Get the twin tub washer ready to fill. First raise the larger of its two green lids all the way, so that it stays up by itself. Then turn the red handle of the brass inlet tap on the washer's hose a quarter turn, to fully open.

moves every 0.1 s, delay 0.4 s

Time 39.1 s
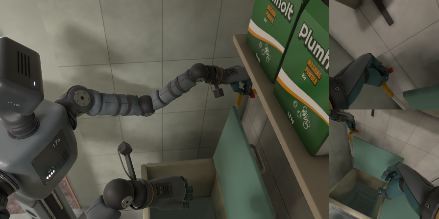C546 R502676345505593535599489513029t515525624i521569625m504569625r487570621l472572609e432656279 L573677444552585510418552476000t513464624i521458622m504456622r488451621l473447609e481694441

L473500495t500498499
L460493497t501494498i500501499m500501500
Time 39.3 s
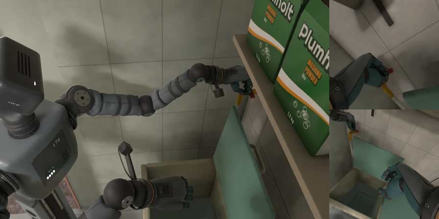C546 R502676345505593535599489513029t515525624i521569625m504569625r487570621l472572609e432656279 L573676443552585509418552476000t512464623i521458622m504456622r488451621l473447609e481694441

L453488498t502483494i499509496m500504498
L455489498t504474488i498514493m501507496
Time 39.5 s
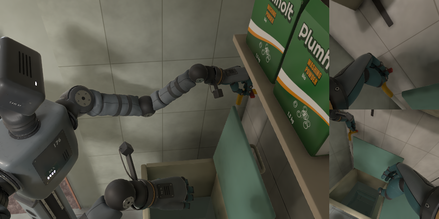C546 R503676345505593535599490513029t515525624i521569625m504569625r487570621l472572609e432656279 L572677442552585509419553476000t513462623i521454623m504453623r488449622l473447609e480695441

L461491496t500509503i499497502m500499501
L470493496t500509504
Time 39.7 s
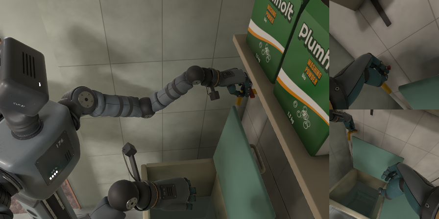C546 R504677345505593535599490513029t515525624i521569625m504569625r487570621l472572609e432656279 L568678441552585509418552476000t513460622i523448625m503449625r488449622l473447609e478698443

R501501498 L477495496t499511505i497493503
L484497497t500507503
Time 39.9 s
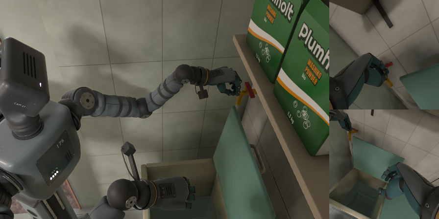C546 R503676346505593535599490513029t515525624i521569625m504569625r487570621l472572609e432656279 L558675441552585509419553476000t513457621i523450624m503450625r488449622l473447609e475700445

L489497499t500501501m501500500
R497499500 L493498499t501499500i500501499
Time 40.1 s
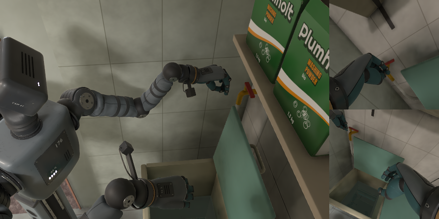C546 R503676346505593535599490513029t515525624i521569625m504569625r487570621l472572609e432656279 L551673441553585509419553476000t514449619i525455623m503450625r488449622l473447609e472701446

Lt501498500
Lt502493497i499506498m500503498
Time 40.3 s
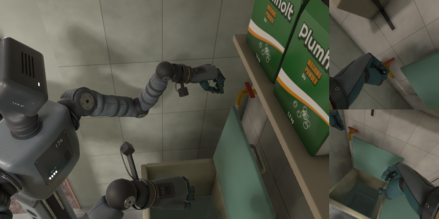C546 R503676345505593535599490513029t515525624i521569625m504569625r487570621l472572609e432656279 L545672440552585509418553476000t514459623i522447626m503449626r488449622l473447609e472702447

Lt503482492i498511496m500506497
Lt504474487i498516493m501508495
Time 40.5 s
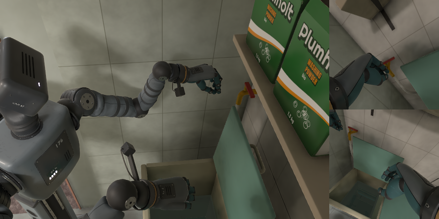C546 R503676345505593535599490513029t515525624i521569625m504569625r487570621l472572609e432656279 L543672439552585509418552476000t514460624i522447626m503449626r488449622l473447609e471702447

L498499500t503483492i498511495m501505497
Lt503491496i501506498m500499500r499495501l498496501
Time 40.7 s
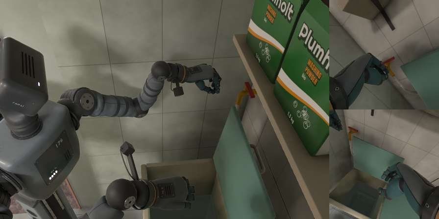C546 R503676345505593535599490513029t515525624i521569625m504569625r487570621l472572609e432656279 L542671439552585509418552476000t514460624i522448625m504449626r488449622l473447609e471702447

Lt502517504i505486504m499480504r498476505l494479503
Lt498546504i503458502m498452503r499454502l496462499
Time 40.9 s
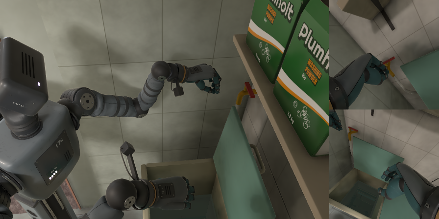C546 R503676345505593535599490513029t515525624i521569625m504569625r487570621l472572609e432656279 L542671439552585509418552476000t514457623i522449625m504450625r488449622l473447609e471702447

Lt498553502i503451500m500451501r499452498l501460495
Lt501542497i500464497r502467495l504469491
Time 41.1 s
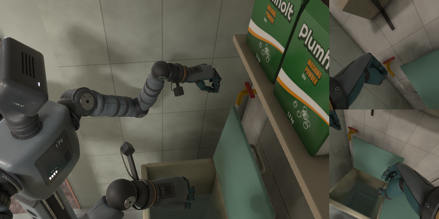C546 R503676345505593535599490513029t515525624i521569625m504569625r487570621l472572609e432656279 L542671439552585509418552476000t512456622i517448625m504450625r488449622l473447609e471702447

Lt503522495i499480495m501485496r502486497l504486494
Lt502509497m501493497r501495499l502492496
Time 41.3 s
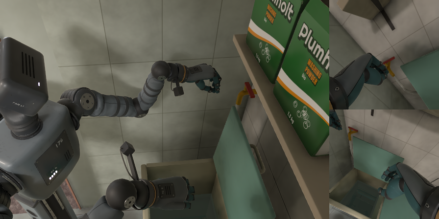C546 R503676345505593535599490513029t515525624i521569625m504569625r487570621l472572609e432656279 L542671439552585509418552476000t514456622i521447626m504446626r487442624l470441611e471702447

Lt501503499
Lm500498500
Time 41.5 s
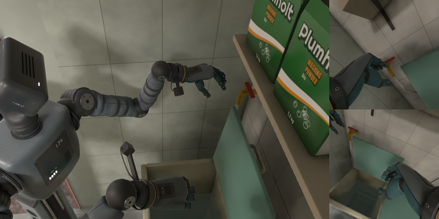C546 R503676345505593535599490513029t515525624i521569625m504569625r487570621l472572609e432656279 L542671439552585509418552476065t512492627i523414629m502410629r486408625l468412610e471702447

hold
Li499500500
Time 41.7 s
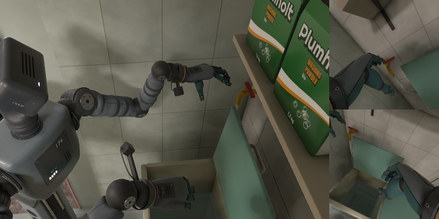C546 R503676345505593535599490513029t515525624i521569625m504569625r487570621l472572609e432656279 L542671439552585509418552476096t514510624i522398626m503398627r487395622l471399604e471702447

Lt500499500
hold
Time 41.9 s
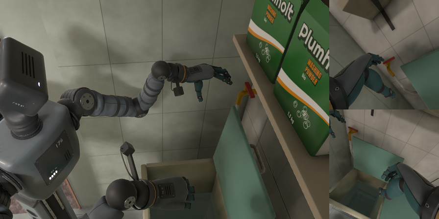C546 R503676345505593535599490513029t515525624i521569625m504569625r487570621l472572609e432656279 L542671439552585509418552476096t515513622i522394624m504394625r487393622l472396602e471702447

hold
hold
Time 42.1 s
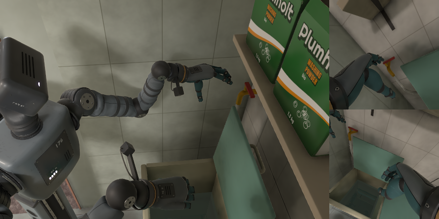C546 R503676345505593535599490513029t515525624i521569625m504569625r487570621l472572609e432656279 L542671439552585509418552476096t515513623i522394624m504393625r487393622l472396602e471702447

hold
hold
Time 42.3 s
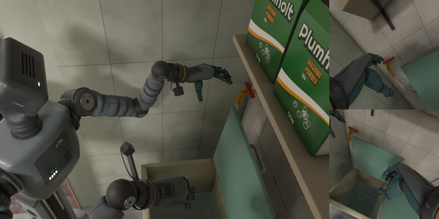C546 R503676345505593535599490513029t515525624i521569625m504569625r487570621l472572609e432656279 L542671439552585509418552476096t515513623i521394624m504394626r487393622l472396602e471702447

hold
hold
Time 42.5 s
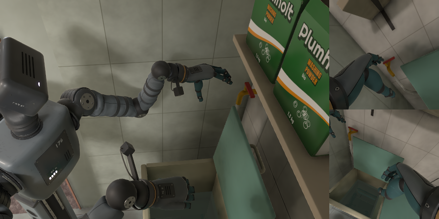C546 R503676345505593535599490513029t515525624i521569625m504569625r487570621l472572609e432656279 L542671439552585509418552476096t515512623i521394624m504394626r487393622l472396602e471702447

hold
hold
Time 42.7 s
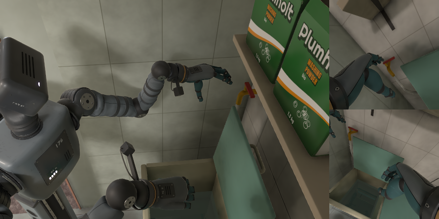C546 R503676345505593535599490513029t515525624i521569625m504569625r487570621l472572609e432656279 L542671439552585509418552476096t515512623i521394624m504394626r487393622l472396602e471702447

hold
hold
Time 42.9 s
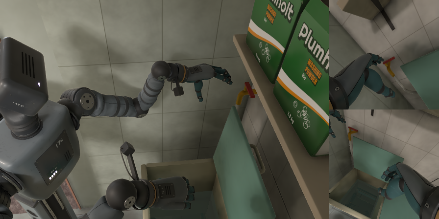C546 R503676345505593535599490513029t515525624i521569625m504569625r487570621l472572609e432656279 L542671439552585509418552476096t515512623i521394624m504394626r487393622l472396602e471702447

hold
hold
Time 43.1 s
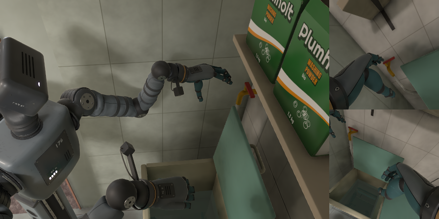C546 R503676345505593535599490513029t515525624i521569625m504569625r487570621l472572609e432656279 L542671439552585509418552476096t515512623i521394624m504394626r487393622l472396602e471702447

hold
hold
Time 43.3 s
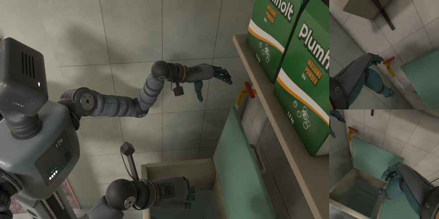C546 R503676345505593535599490513029t515525624i521569625m504569625r487570621l472572609e432656279 L542671439552585509418552476096t515512623i521394624m504394626r487393622l472396602e471702447

hold
hold
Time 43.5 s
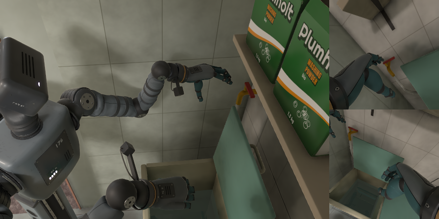C546 R503676345505593535599490513029t515525624i521569625m504569625r487570621l472572609e432656279 L542671439552585509418552476096t515512623i521394624m504394626r487393622l472396602e471702447

hold
hold
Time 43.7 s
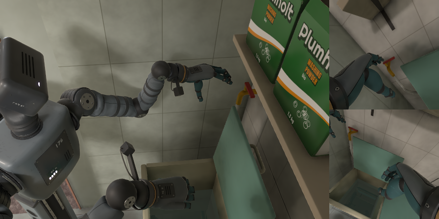C546 R503676345505593535599490513029t515525624i521569625m504569625r487570621l472572609e432656279 L542671439552585509418552476096t515512623i521394624m504394626r487393622l472396602e471702447

hold
hold
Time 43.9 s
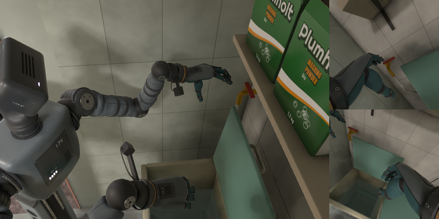C546 R503676345505593535599490513029t515525624i521569625m504569625r487570621l472572609e432656279 L542671439552585509418552476096t515512623i521394624m504394626r487393622l472396602e471702447

hold
hold
